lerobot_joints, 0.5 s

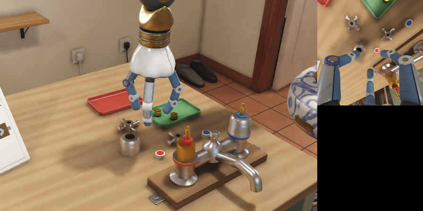R joints 3 41 -1 77 1 61 -120, 614 -36 108, 2 0 -100, -43 90 -1, 57, tips 0 -36 146, 32 18 147, -31 19 146. Torso joints 491. Camera 970 632 556, -42 -76 -50, -88 47 4
{"j1.pos": 2.8, "j2.pos": 41.2, "j3.pos": -1.4, "j4.pos": 77.1, "j5.pos": 1.3, "j6.pos": 60.7, "j7.pos": -120.1, "grip.pos": 40, "thumb_x.pos": 0.0, "thumb_y.pos": -36.2, "thumb_z.pos": 146.3, "index_x.pos": 31.9, "index_y.pos": 17.8, "index_z.pos": 146.5, "middle_x.pos": -31.4, "middle_y.pos": 18.5, "middle_z.pos": 146.3, "t1.pos": 491.3}

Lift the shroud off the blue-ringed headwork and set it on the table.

{"j1.pos": -3.4, "j2.pos": 21.6, "j3.pos": 0.0, "j4.pos": 99.3, "j5.pos": 0.3, "j6.pos": 58.7, "j7.pos": -111.8, "grip.pos": 40, "thumb_x.pos": 0.0, "thumb_y.pos": -36.3, "thumb_z.pos": 146.3, "index_x.pos": 32.0, "index_y.pos": 17.8, "index_z.pos": 146.4, "middle_x.pos": -31.9, "middle_y.pos": 19.1, "middle_z.pos": 146.2, "t1.pos": 491.2}
